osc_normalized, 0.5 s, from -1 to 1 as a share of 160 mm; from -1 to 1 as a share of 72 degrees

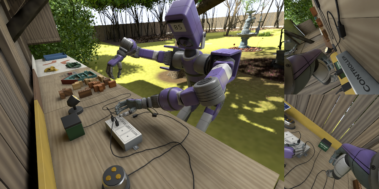R 512 -271 231, 10 0 -99, 99 3 10, 23, tips 15 27 124, 21 66 125, 4 66 125, -12 67 122. L 612 -79 86, 99 -1 -17, 1 100 1, 24, tips 15 -28 125, 21 -66 125, 4 -66 125, -12 -66 122. Base. Camera 871 519 513, -52 -73 -45, -79 60 -7

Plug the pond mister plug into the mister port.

[0.317, 0.256, -0.082, -0.146, -0.460, 0.412, 0.51, 0.000, 0.000, 0.000, 0.000, 0.000, 0.000, 0.000, 0.000, 0.000, 0.000, 0.000, 0.000, -0.202, 0.604, 0.488, 0.000, 0.000, 0.000, 0.53, -0.001, -0.009, -0.002, 0.003, 0.007, 0.000, 0.000, 0.007, 0.005, 0.000, 0.000, 0.000, 0.000, 0.000, 0.000]
